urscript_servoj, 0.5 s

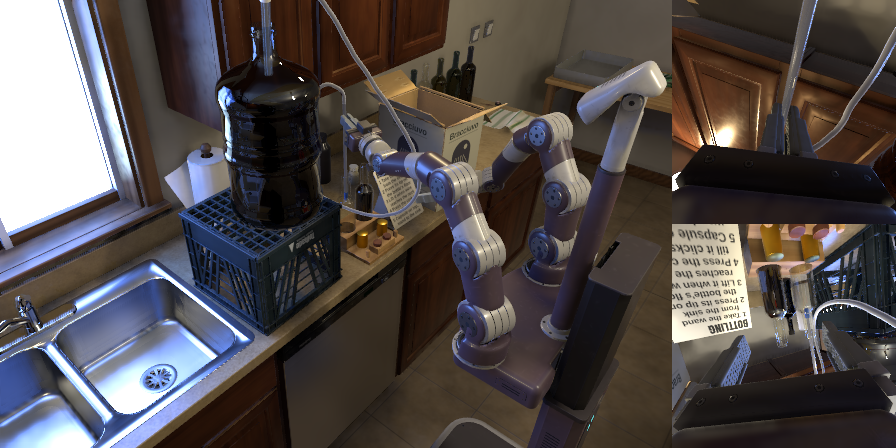R joints 20 1 22 128 -57 -52 26, 496 -187 1125, 85 40 -33, -42 91 0, 94. L joints -19 21 8 82 -1 -31 1, 675 -25 1370, 93 -33 17, 33 94 -1, 9. Torso joints 708. Base. Camera -273 1071 2012, 55 -61 -57, -74 -67 -1
servoj([0.3444, 0.0228, 0.3875, 2.2312, -1.0003, -0.9130, 0.4460]) # right
rq_move(0) # right
servoj([-0.3332, 0.3655, 0.1482, 1.4335, -0.0118, -0.5489, 0.0193]) # left
rq_move(231) # left
set_torso([0.708])
set_base([0.000, 0.000, 0.0000])

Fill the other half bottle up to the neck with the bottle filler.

servoj([0.3444, -0.0109, 0.4592, 2.1921, -1.0007, -0.9125, 0.4470]) # right
servoj([-0.3319, 0.4717, 0.2329, 1.5808, -0.0104, -0.8853, 0.0143]) # left
rq_move(255) # left
set_torso([0.711])
